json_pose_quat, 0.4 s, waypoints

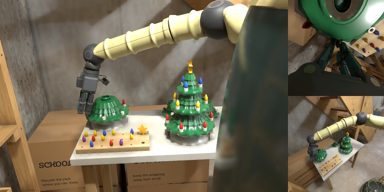R 943 129 97, 5 30 -95, -99 13 -1, 16. Base. Camera -21 276 504, 85 -37 -36, -42 -91 -6
{"arm": {"position": [0.943, 0.129, 0.097], "rotation": [0.118, -0.653, 0.742, 0.099], "gripper": 0.016}, "base": [0.000, 0.000, 0.000]}

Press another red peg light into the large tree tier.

{"arm": {"position": [0.943, 0.129, 0.099], "gripper": 0.026}}
